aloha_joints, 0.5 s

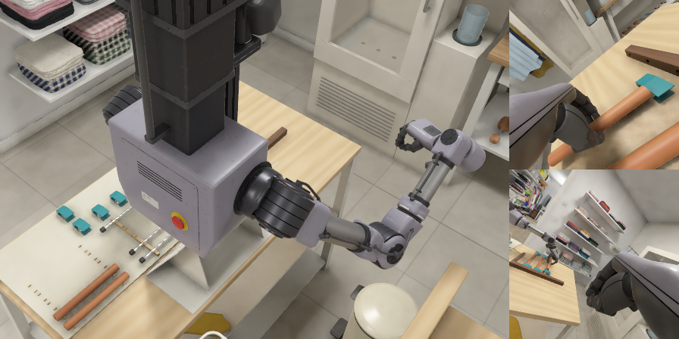R joints 39 27 88 87 -90 -49, 602 -250 1143, 17 47 -87, 30 81 50, 0, tips 13 40 124, 21 50 125, 5 49 125, -12 41 60, -27 39 55. L joints 20 17 70 21 -54 -9, 586 408 831, 0 1 -100, -100 2 0, 18, tips 15 -30 124, 22 -64 125, 5 -63 125, -12 -43 56, -28 -40 51. Torso joints 533. Base. Camera -594 -583 2231, 56 39 -73, 62 -79 5
[0.351, 0.293, 1.216, 0.359, -0.941, -0.154, 0.19, 0.015, -0.030, 0.124, 0.022, -0.064, 0.125, 0.005, -0.063, 0.125, -0.012, -0.043, 0.056, -0.028, -0.040, 0.051, 0.685, 0.475, 1.533, 1.515, -1.571, -0.852, 0.00, 0.013, 0.040, 0.124, 0.021, 0.050, 0.125, 0.005, 0.049, 0.125, -0.012, 0.041, 0.060, -0.027, 0.039, 0.055, 0.533, 0.000, 0.000, 0.000]

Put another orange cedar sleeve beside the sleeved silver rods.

[0.345, 0.246, 1.199, 0.311, -0.913, -0.145, 0.03, 0.017, -0.045, 0.120, 0.022, -0.057, 0.123, 0.005, -0.057, 0.122, -0.012, -0.043, 0.056, -0.027, -0.040, 0.051, 0.685, 0.475, 1.533, 1.515, -1.571, -0.851, 0.00, 0.013, 0.043, 0.123, 0.021, 0.049, 0.124, 0.005, 0.048, 0.124, -0.012, 0.041, 0.060, -0.027, 0.039, 0.055, 0.533, 0.000, 0.000, 0.000]
